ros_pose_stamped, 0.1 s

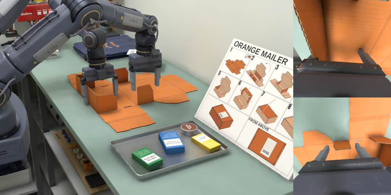R 598 -110 79, 0 0 -100, -100 0 0, 86. L 463 -5 15, 1 -14 -99, 100 0 1, 110. Base. Camera 4 -1289 625, 41 81 -41, 89 -45 0
right_pose: {position: {x: 0.5980, y: -0.1103, z: 0.0791}, orientation: {x: 0.709, y: -0.705, z: 0.000, w: 0.003}}
right_gripper: {position: 0.0857}
left_pose: {position: {x: 0.4626, y: -0.0050, z: 0.0155}, orientation: {x: 0.705, y: 0.706, z: -0.047, w: 0.051}}
left_gripper: {position: 0.1097}
base: {forward: 0.0000, left: 0.0000, turn_left: 0.000}

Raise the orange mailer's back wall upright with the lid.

right_pose: {position: {x: 0.5983, y: -0.1103, z: 0.0440}, orientation: {x: 0.708, y: -0.706, z: 0.002, w: 0.000}}
left_pose: {position: {x: 0.4619, y: -0.0046, z: 0.0081}, orientation: {x: 0.705, y: 0.705, z: -0.059, w: 0.040}}
left_gripper: {position: 0.1099}
base: {forward: 0.0000, left: 0.0001, turn_left: 0.000}
